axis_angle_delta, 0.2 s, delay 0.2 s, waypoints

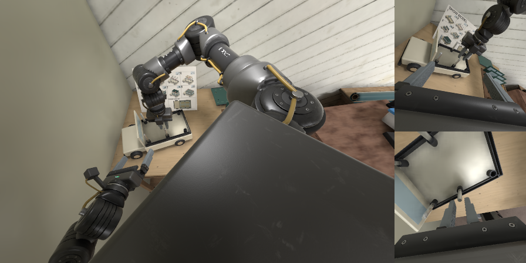R 480 -267 201, 1 -1 -100, -74 -67 0, 21. L 386 -68 317, 52 -77 -38, -68 -64 36, 110. Base. Head -52 57. Camera 93 -55 787, 33 -42 -84, -79 -62 0

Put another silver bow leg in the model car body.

right position: -3.9 -3.1 3.0; rotation: 0.05 0.96 -0.28 0.5; gripper: 3.0
left position: 0.0 0.0 -0.1; rotation: -0.99 0.12 -0.02 0.2
base: 0.0 0.0 0.0
head: 0.1 0.0
